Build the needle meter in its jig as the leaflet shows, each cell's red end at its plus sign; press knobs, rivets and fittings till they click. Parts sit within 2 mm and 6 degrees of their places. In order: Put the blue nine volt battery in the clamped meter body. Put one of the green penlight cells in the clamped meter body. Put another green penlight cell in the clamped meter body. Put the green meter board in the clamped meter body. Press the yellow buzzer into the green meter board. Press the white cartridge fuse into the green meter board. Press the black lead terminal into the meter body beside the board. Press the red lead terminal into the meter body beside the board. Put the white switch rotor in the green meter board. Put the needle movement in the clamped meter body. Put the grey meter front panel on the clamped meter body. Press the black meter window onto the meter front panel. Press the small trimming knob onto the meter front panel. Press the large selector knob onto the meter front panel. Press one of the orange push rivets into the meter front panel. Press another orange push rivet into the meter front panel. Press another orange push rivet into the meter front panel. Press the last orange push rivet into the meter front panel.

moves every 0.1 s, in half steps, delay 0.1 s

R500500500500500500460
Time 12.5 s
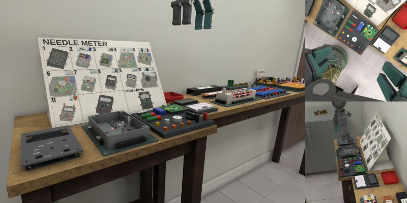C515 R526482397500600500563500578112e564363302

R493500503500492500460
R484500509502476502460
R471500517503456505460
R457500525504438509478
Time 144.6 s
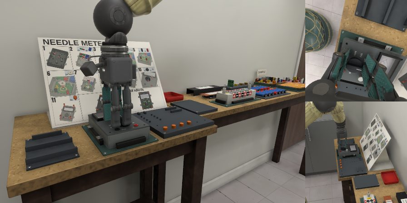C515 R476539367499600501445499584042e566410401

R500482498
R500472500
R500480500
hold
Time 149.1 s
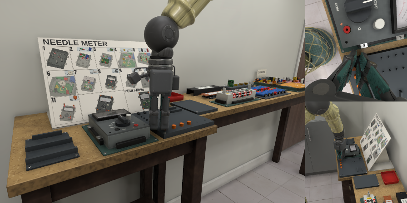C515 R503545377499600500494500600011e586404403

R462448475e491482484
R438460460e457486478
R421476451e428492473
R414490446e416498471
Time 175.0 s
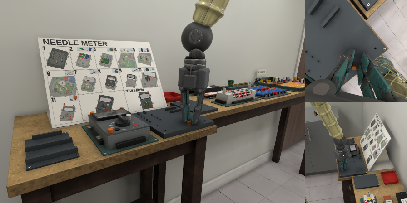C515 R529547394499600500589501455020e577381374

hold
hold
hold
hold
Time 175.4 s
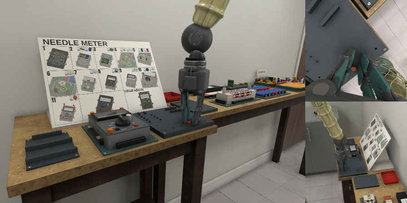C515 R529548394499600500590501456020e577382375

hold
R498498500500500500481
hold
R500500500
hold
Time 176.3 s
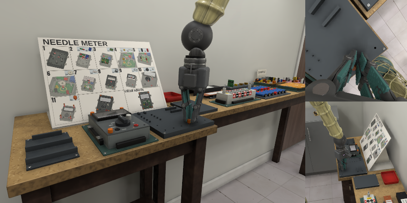C515 R528545394499600500590501456011e579380374

R442454463e494482466
R419468451e463490467
R407486443e442500471
R405496442e432506473
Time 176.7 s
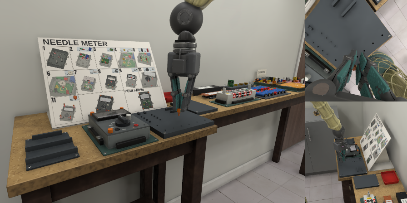C515 R517536386500600500590501456011e578376366

R418502449e439508479
R434504458e452510485
R454504471e467508490
R473504483e480506496
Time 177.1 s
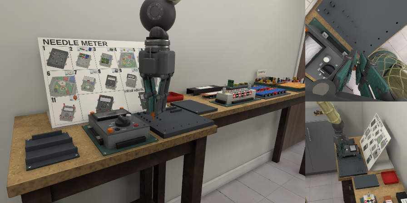C515 R500535375500600500590500456011e564378360

R487504492e490504500
R494502497e496502501
R496500499e498502502
R498500500
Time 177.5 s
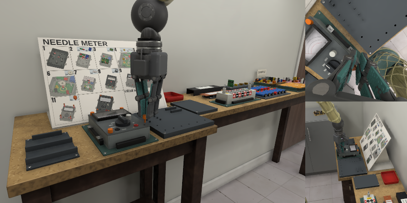C515 R496536373499600500590500456011e561378360

hold
hold
hold
R500504498502502500500
R500508498
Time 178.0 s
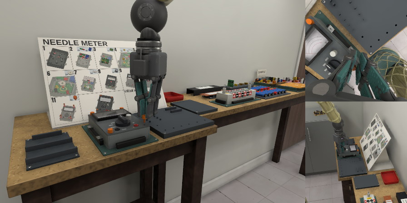C515 R495536373499600500590501456011e561379360

R500510498
R502512500
R502514500
R500512500
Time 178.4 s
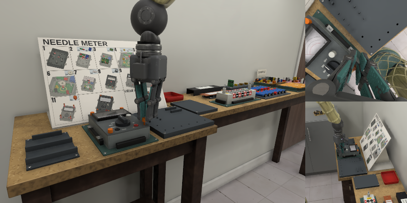C515 R496539373499600501589501455011e558379359

R500508500
R500502500
hold
hold
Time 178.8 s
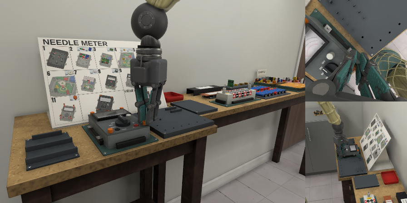C515 R496540373499600501589501455010e557380359

R500506500
R500514500
R500518498
R500522500500500498500
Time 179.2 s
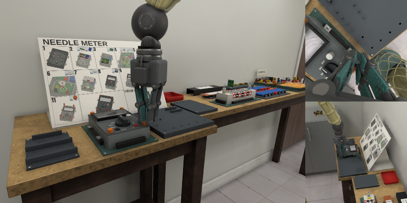C515 R496541373499600500589501455010e557380360

R500526500
R500524500
R500512500e489504494
R500498498
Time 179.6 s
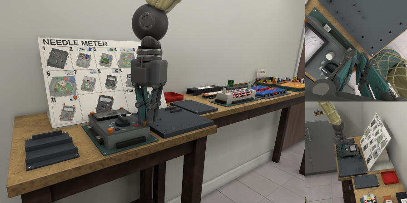C515 R496541373499600499589501455010e557381361

R500496498
hold
hold
R500500498
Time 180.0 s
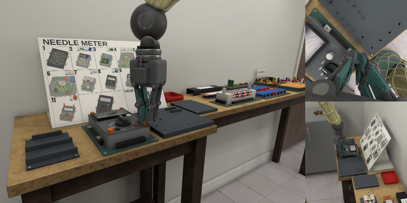C515 R496541373500600501589501455010e557380359

hold
hold
hold
R500500500
hold
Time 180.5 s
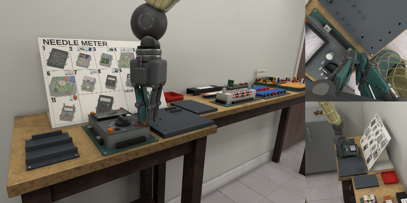C515 R496541373500600501589501455010e557380360

hold
hold
R500500500500500500510
R500500500500500500508
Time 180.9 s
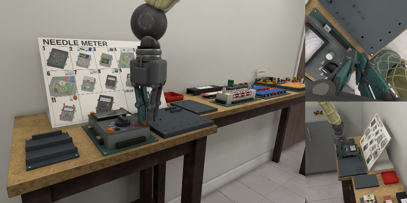C515 R496541373500600500589500455011e557381360

hold
hold
hold
hold
R500478498500500500540
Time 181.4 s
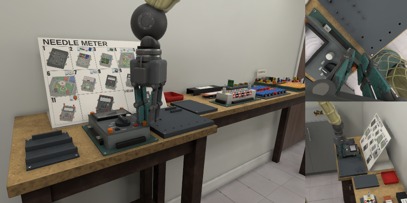C515 R496541373500600500589500455019e557381360

R500452498500500500540
R500426498500500500535
R496414499500496500500e569468490
R481418503500484500500e562480505
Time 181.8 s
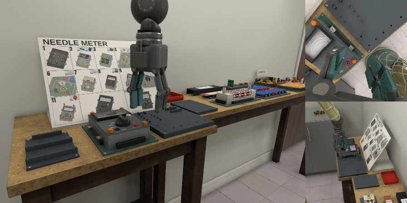C515 R496529373499600500589501455060e564376358

R468436506500468500500
R454464508500452498500
R446486508500444498500
R454500506498454500500
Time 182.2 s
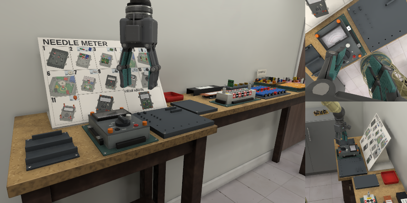C515 R487517374500600501599500486060e572376363

R469500505498466500500e495524540
R481500503500478500500e498516524
R487500502502488502500e498508512
R494502499500494502500
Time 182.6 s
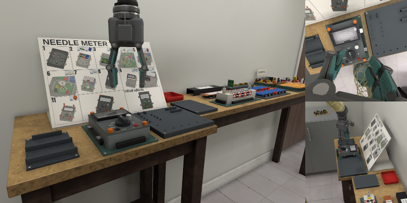C515 R482517375500600500600500504060e571380369

R498500498
R500500500
hold
hold
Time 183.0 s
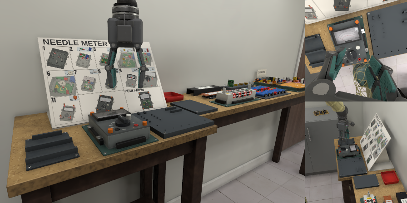C515 R481517375499600500600501506060e572380370

hold
hold
hold
hold
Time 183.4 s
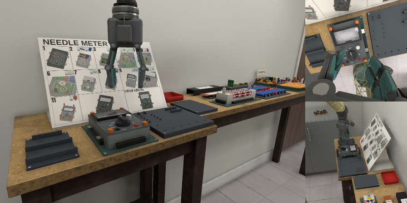C515 R481517375499600500600501506060e572380370

hold
hold
hold
hold
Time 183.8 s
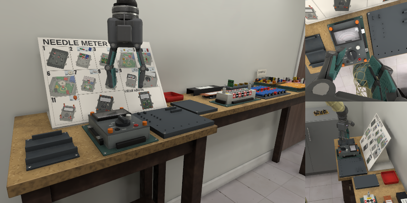C515 R481517375499600500600501506060e572380370

done
